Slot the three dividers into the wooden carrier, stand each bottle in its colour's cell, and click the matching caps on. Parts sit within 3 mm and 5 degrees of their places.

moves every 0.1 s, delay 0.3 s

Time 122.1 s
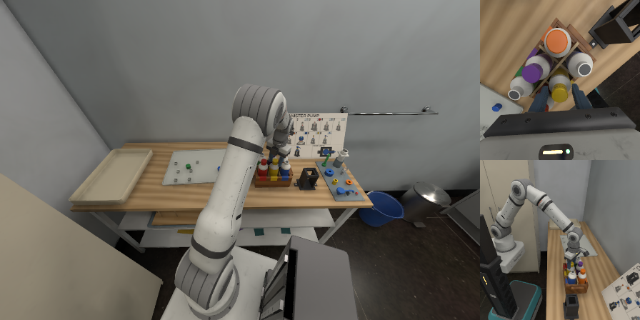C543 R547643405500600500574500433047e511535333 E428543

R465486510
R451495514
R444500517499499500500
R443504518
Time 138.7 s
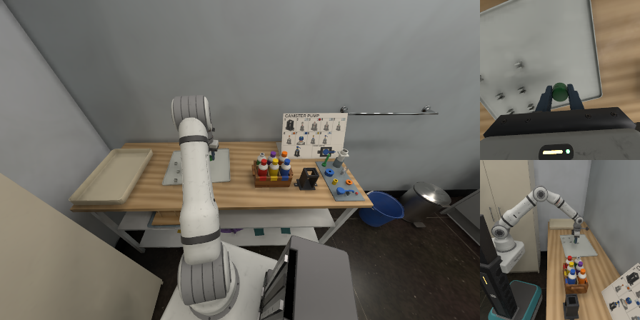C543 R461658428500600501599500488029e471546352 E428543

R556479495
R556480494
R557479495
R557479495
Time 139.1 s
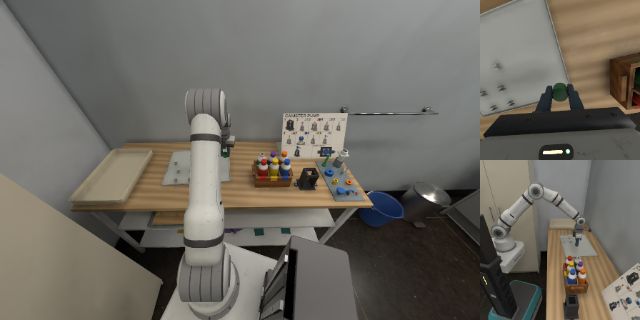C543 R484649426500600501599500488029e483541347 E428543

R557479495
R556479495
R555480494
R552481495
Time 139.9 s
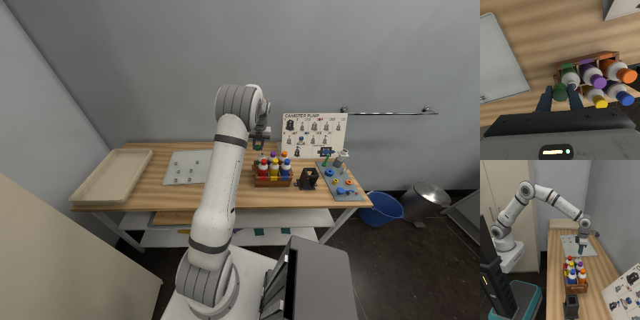C543 R528633423501600500599499487029e502538340 E428543

hold
hold
hold
R499506497
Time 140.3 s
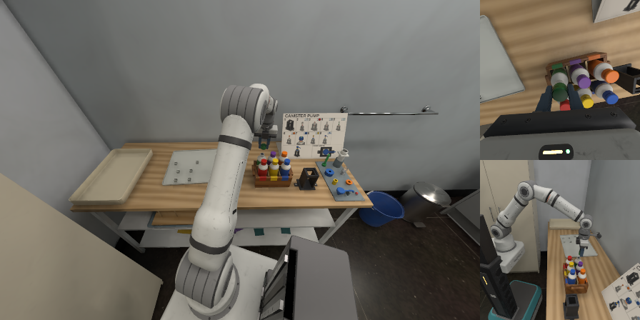C543 R531632423501600500599499487029e503538340 E428543

R498513495
R498518493
R498518495
R499517496
R500515499
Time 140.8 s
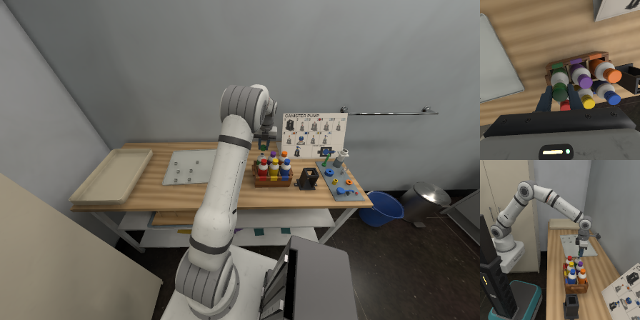C543 R531636421501600500599499488029e503538340 E428543

R500515500
R500514500
R500514500
R500517499
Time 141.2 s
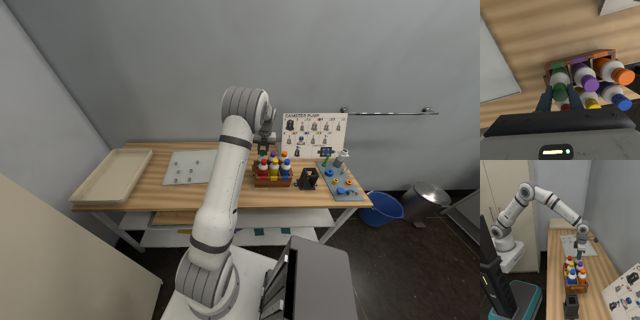C543 R531642420501600500599499488029e504540342 E428543

R500517500499500501500
R500515500
R500507499
R499502499
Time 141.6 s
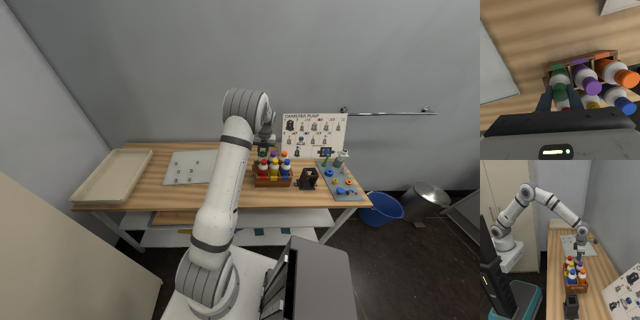C542 R531644421501600501599499488030e505540343 E428543

R499501499
hold
hold
R500501500
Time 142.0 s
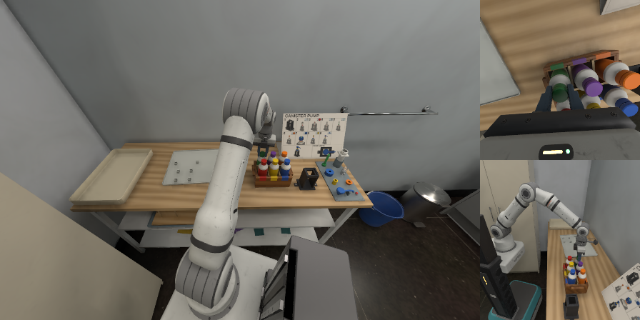C543 R531644420501600501599499488029e504540342 E428543

hold
hold
R500501500499500500526
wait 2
R500500499
hold
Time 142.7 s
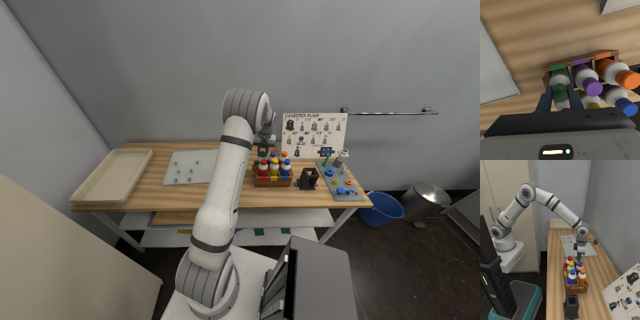C543 R531644420501600500599499488030e504540343 E428543

hold
hold
hold
hold
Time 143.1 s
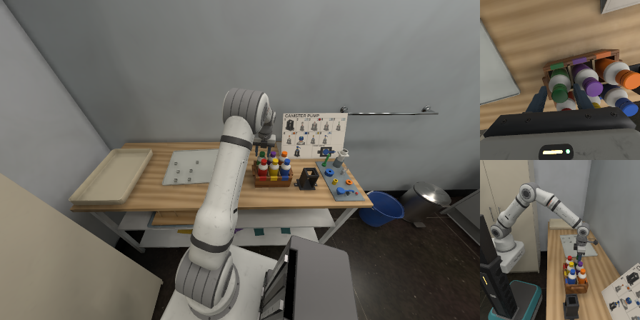C543 R531644420501600500599499488055e504540343 E428543

hold
R500496500
R500490500
R500478500
R500466500
R499456500
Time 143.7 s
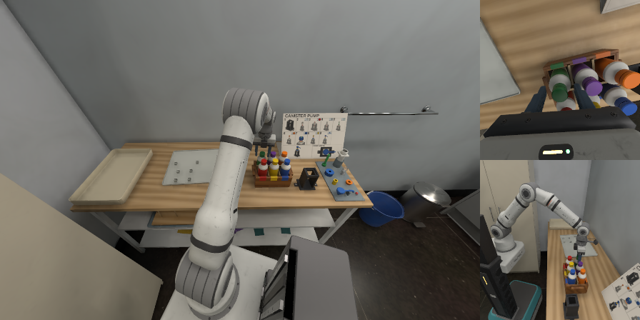C543 R531643420501600500599499488055e504540342 E428543

R499453500
R500460500
R500472500
R500484500
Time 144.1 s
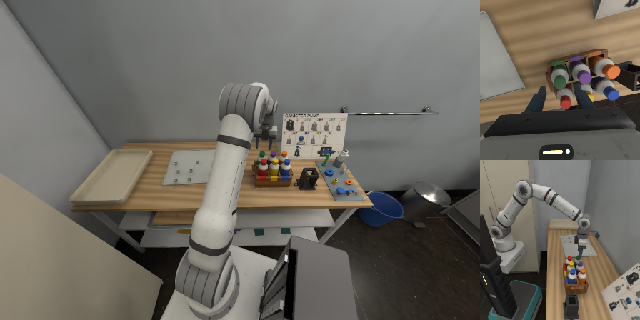C543 R531627420501600500599499487055e502535337 E428543

hold
R500499500
hold
hold
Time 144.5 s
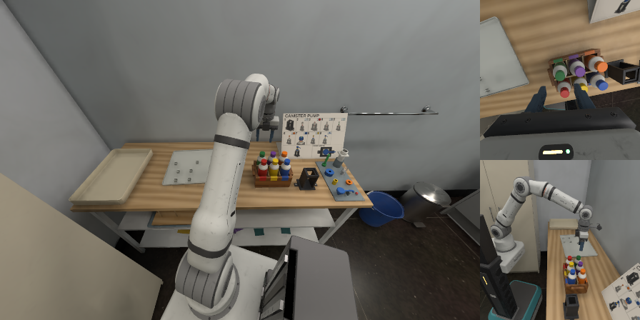C543 R531618420501600500599499487055e502533335 E428543

hold
hold
hold
hold
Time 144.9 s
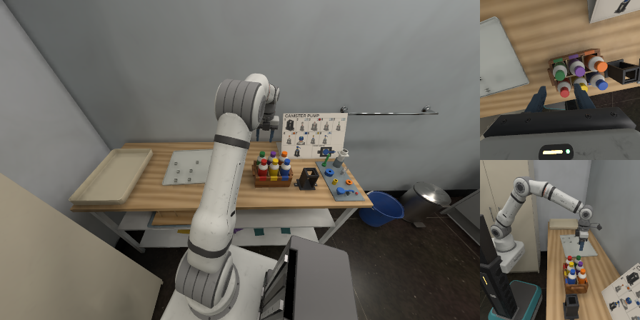C543 R531619420501600500599499487055e502533335 E428543

hold
hold
hold
hold
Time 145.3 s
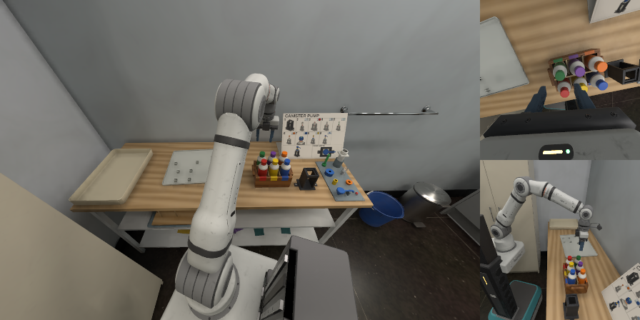C543 R531619420501600500599499487055e502533335 E428543

done
